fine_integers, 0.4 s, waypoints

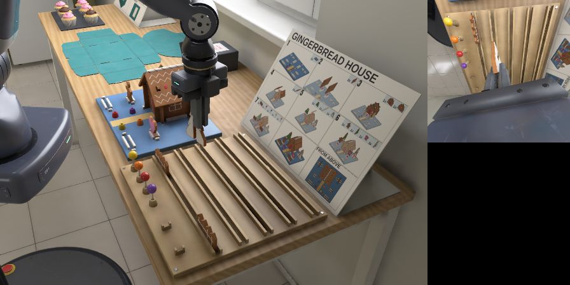R 496 61 158, 0 0 -100, 72 69 0, 6. Base. Camera 578 -691 620, -6 82 -57, 100 8 1
49582,6088,15802,12369,28866,31,626,0,0,0

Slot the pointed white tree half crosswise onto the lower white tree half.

48748,13781,18586,5613,30921,-29,371,1,-1,0
